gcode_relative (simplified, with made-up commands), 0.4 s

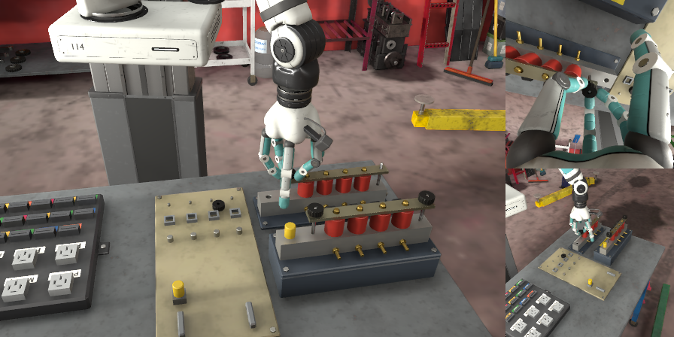R 345 396 960, 0 0 -100, -40 -92 0, 20, tips 0 -18 146, 89 -29 145, 11 15 146, -11 14 147, -88 -29 145. Camera 1068 368 1477, -81 -5 -58, -6 100 1

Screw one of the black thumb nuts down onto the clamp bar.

G91 G1 X0.1 Y-0.2 Z-0.3 A-0.2 B0.2 C14.9 S22.1
M100 (thumb) 0.0 -11.0 4.9
M100 (middle) 4.1 10.5 6.3
M100 (ring) -5.4 8.1 5.3
